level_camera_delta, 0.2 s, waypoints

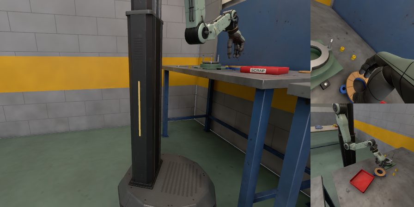R 539 -18 1240, 1 100 4, 82 -3 57, 54, tips 19 19 148, 31 93 150, 9 92 149, -13 48 79. Base. Camera 942, 0 26 97, 100 -1 0

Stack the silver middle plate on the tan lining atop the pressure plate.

R489477543500505499501t500499501i500500500m500500500r500500500 B500500500
